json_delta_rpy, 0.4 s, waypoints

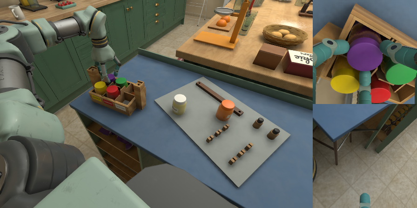R 289 -435 198, 64 52 -57, 54 -83 -15, 142, tips 0 -82 147, 71 41 147, -71 41 147. L 422 589 93, -1 -2 -100, 95 -31 0, 47, tips 0 30 147, 27 -16 147, -28 -16 147. Base. Head 38 46. Camera 88 50 522, 55 42 -72, 61 -79 0

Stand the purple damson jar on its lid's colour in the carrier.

{"right": {"position": {"x": -0.2, "y": 0.0, "z": 0.2}, "rotation": {"roll": 0.0, "pitch": -0.1, "yaw": 0.0}}, "left": {"position": {"x": 5.9, "y": -24.8, "z": 75.7}, "rotation": {"roll": 3.1, "pitch": -4.6, "yaw": 2.5}, "grip": 0.42, "thumb": {"thumb_x": 0.0, "thumb_y": 7.3, "thumb_z": 0.0}, "index": {"index_x": 5.3, "index_y": -2.3, "index_z": 0.0}, "middle": {"middle_x": -5.4, "middle_y": -3.3, "middle_z": -1.0}}, "base": {"forward": 0.1, "left": 0.2, "turn_left": 0.0}}
